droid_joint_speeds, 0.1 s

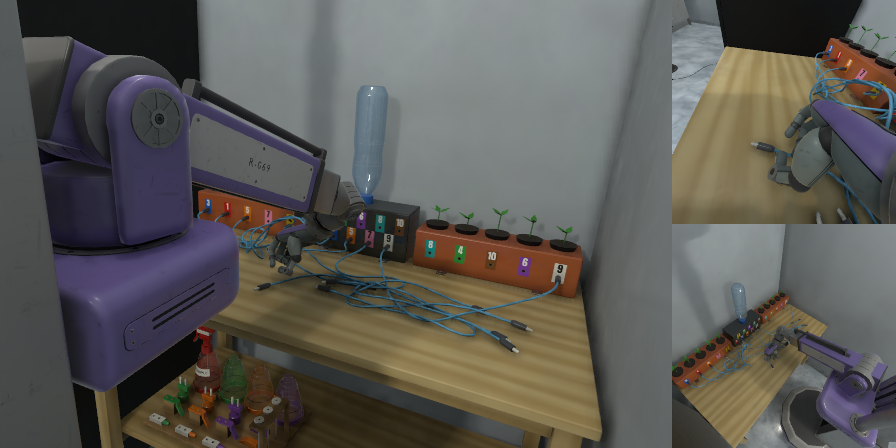R joints 11 69 55 42 -82 -72, 509 51 38, -39 21 -90, 52 86 -3, 8, tips 17 28 104, 18 67 105, 7 36 87, -9 31 78, -18 32 70. Torso joints 705. Base. Camera -304 -407 444, 89 35 -30, 38 -92 5

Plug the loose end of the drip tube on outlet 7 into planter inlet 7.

[-0.05, -0.04, 0.004, -0.02, -0.02, -0.08, 0.91, 0.000, 0.000, 0.000, 0.000, 0.000, 0.000, 0.000, 0.000, 0.000, 0.000, 0.000, 0.000, 0.000, 0.000, 0.000, 0.000, 0.000, 0.000, 0.00]
